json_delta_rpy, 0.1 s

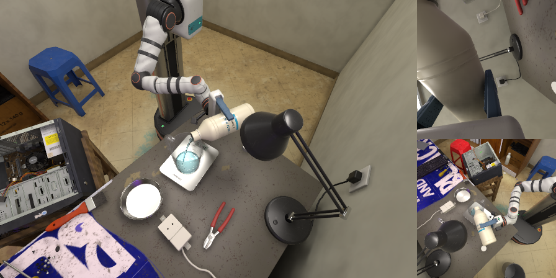R 530 -383 925, 87 -50 0, 2 3 -100, 77. Camera 669 -783 1515, -25 47 -84, 84 54 5

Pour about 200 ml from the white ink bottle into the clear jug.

{"arm": {"grip": 0.70}}
